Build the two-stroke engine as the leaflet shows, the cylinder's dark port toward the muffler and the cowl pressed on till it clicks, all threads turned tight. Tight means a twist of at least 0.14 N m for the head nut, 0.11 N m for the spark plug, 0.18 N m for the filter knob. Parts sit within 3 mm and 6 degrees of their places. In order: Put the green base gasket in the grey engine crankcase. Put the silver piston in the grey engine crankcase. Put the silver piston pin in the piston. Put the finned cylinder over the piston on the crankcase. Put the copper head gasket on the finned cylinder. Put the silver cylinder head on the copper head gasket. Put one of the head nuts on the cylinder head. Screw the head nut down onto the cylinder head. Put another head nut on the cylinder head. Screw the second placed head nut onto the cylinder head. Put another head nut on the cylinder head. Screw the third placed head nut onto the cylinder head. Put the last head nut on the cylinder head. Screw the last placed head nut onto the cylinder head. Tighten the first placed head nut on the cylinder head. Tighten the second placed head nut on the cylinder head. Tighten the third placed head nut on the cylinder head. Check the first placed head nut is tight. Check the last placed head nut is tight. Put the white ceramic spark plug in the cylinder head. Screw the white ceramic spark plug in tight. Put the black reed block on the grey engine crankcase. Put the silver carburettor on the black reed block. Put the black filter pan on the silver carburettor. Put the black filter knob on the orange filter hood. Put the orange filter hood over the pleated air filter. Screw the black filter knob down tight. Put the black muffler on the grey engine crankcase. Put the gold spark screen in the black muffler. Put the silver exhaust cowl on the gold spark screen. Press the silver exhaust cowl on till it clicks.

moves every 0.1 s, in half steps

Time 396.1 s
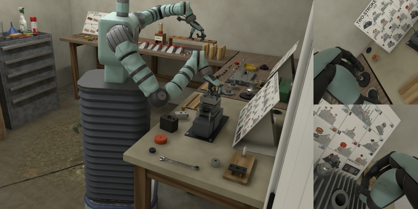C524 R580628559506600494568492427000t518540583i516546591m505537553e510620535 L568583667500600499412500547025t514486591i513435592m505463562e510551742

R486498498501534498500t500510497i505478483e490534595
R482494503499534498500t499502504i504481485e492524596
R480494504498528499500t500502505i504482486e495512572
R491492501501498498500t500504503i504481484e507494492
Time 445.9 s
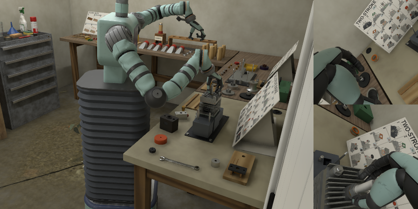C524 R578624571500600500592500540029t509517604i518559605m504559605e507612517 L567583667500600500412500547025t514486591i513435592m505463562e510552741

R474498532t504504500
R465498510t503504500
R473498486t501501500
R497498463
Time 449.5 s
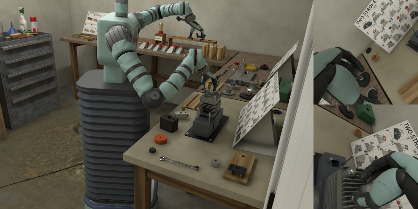C524 R573624572500600500592500540027t513521604i518559605m504561606e505614517 L567583667500600499412500547025t514486591i513435592m505463562e510552742

R518498447e491490481
R522498448e495490484
R525498480e510492503
R523498515e525498520
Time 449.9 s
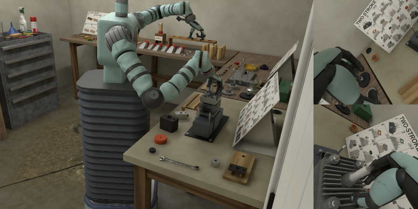C524 R578624565500600500592500540026t513520604i518559605m504559605e504612514 L567582666500600500412500547025t514486591i513435592m505463562e510552742

R509496532e522502523
R491496537
R482496538
R478496539t503503500
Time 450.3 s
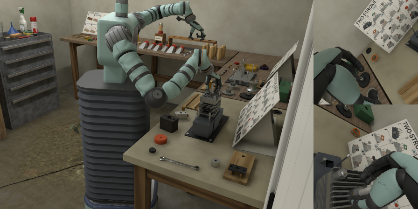C524 R577624573500600500592500540029t511517604i518559605m504559605e507613518 L567583666500600500412500547025t514486591i513435592m505463562e510552741

R470498522t503505500
R465498498t501502500
R483498474
R507498456
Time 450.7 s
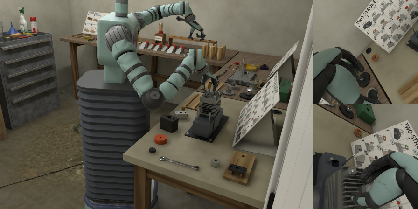C524 R573624572500600500592500540027t513520604i518559605m504561606e505614516 L567583667500600499412500547025t514486591i513435592m505463562e510552742

R520498448
R522498448
R523498478e509498505
R523498515e523502526
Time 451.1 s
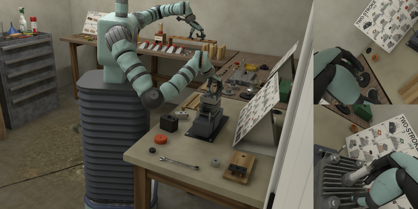C524 R578625565500600500592500540026t513520604i518559605m504559605e504612514 L567583666500600500412500547025t514486591i513435592m505463562e510552742

R508496534e522502525
R491496537e513504519
R482496538e509508517
R478496539
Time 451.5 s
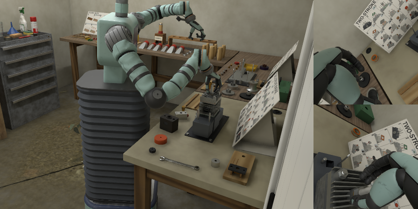C524 R577624573500600500592500540028t511518605i518559605m504559605e507613518 L567583666500600500412500547025t514486591i513435592m505463562e510552741

R470498522t503504500
R467498498t501502500
R485498473
R507498456
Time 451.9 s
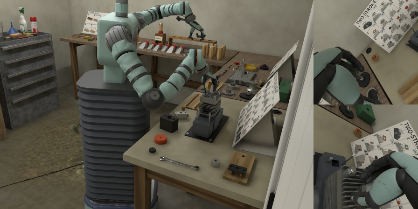C524 R573624572500600500592500540027t513521604i518559605m504561606e505614517 L567583667500600499412500547025t514486591i513435592m505463562e510552742

R518498449t500499500
R522498448
R525498478
R523498515
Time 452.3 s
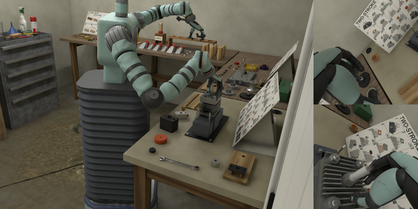C524 R578625565500600500592500540026t513520604i518559605m504559605e504612514 L567583666500600500412500547025t514486591i513435592m505463562e510552742

R508496534
R491496537e512508522
R482496538e506510521
R478496539t503504500e505510518
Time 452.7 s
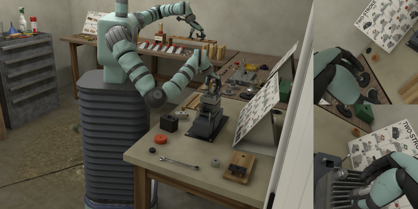C524 R577625573500600500592500540029t511517605i518559605m504559605e507613518 L567583666500600500412500547025t514486591i513435592m505463562e510552741

R468498522t504505500
R465498498t501502500
R485498473
R507498456
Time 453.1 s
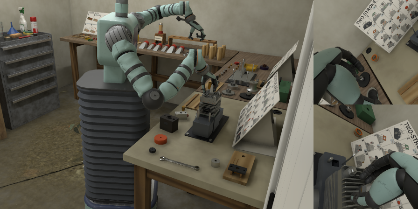C524 R573625572500600500592500540027t513520605i518559605m504561606e505614517 L567583667500600499412500547025t514486591i513435592m505463562e510552742

R518498447
R522498448
R526498477
R523498513
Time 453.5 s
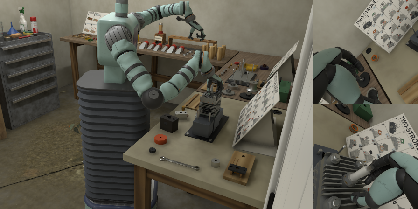C524 R578625565500600500592500540026t513520605i518559605m504559605e504612514 L567583667500600500412500547025t514486591i513435592m505463562e510552742

R509498532
R491498537e512508522
R481496540e508510523
R477496541e507508519
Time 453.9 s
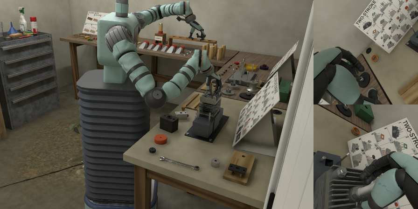C524 R577625572500600500592500540030t502516604i518559605m504559605e507613518 L567583666500600500412500547025t514486591i513435592m505463562e510552741

R478496525t512503501e500506508
R484496499
R494496479t502501500
R506498468t499500500
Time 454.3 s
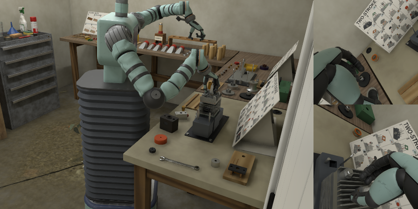C524 R575625572500600500592500540026t514520605i518559605m504559605e506614517 L567583667500600499412500547025t514486591i513435592m505463562e510552742

R507498477
hold
hold
hold
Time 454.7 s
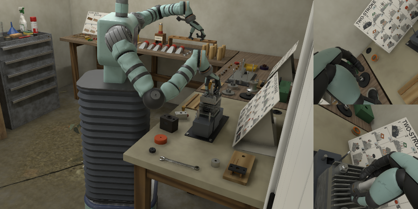C524 R576625570500600500592500540026t513520605i518559605m504559605e505613516 L567583667500600500412500547025t514486591i513435592m505463562e510552742

hold
hold
R512498487
R524498482
